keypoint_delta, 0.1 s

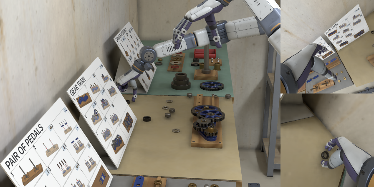R -77 707 1940, 1 100 0, -99 1 -16, 47, tips 15 16 125, 24 78 126, 6 77 126, -10 40 66, -21 39 59. L 159 310 1304, 0 100 0, 99 0 -14, 96, tips 15 12 123, 21 -106 124, 4 -106 125, -13 -107 122, -28 -104 102. Base. Camera 727, -1 33 94, 100 2 0

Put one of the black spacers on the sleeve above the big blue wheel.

R500503500495501500504500502t500502500i500497500m500498500r500500500l500500500 L501500500 B500500500
